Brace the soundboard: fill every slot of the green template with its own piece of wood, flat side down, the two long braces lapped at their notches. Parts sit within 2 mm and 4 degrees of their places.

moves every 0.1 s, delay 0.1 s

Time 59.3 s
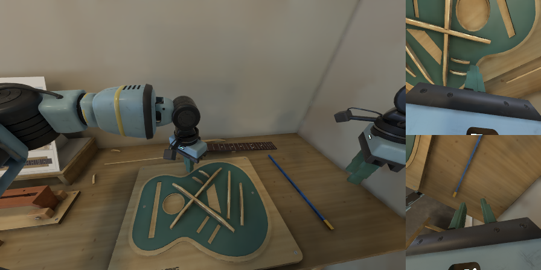C535 R598577308500600501559499580033e633527239 L489595327499600501421498561000e416531302

hold
hold
hold
B500500501
B500499509
B500496523
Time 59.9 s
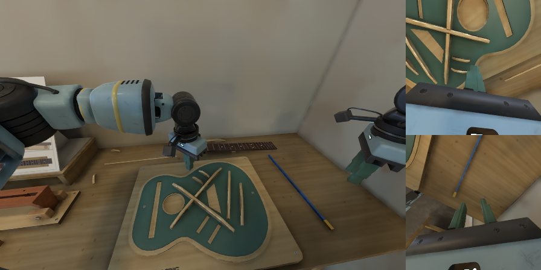C535 R598577308500600501559499580033e633527239 L488593327499600501421498561000e416529301

B501493539
B501491553
B501490564
B501489569
B501488570
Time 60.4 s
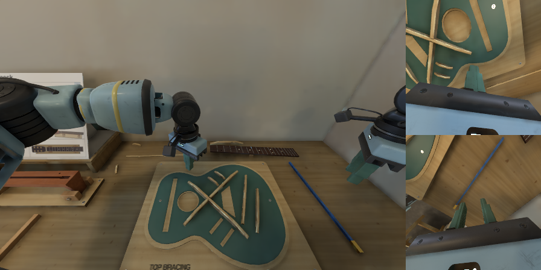C535 R598577308500600501559499580033e632527239 L488593327499600501421498561000e416529301

B501489567
B501490559
B501492547
B501495533
B501498517
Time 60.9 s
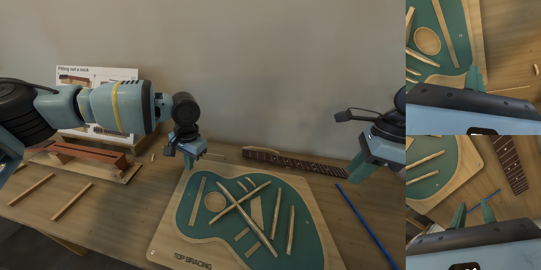C535 R598577308500600501559499580033e633527239 L488593327499600501421498561000e416529301

hold
hold
hold
hold
hold
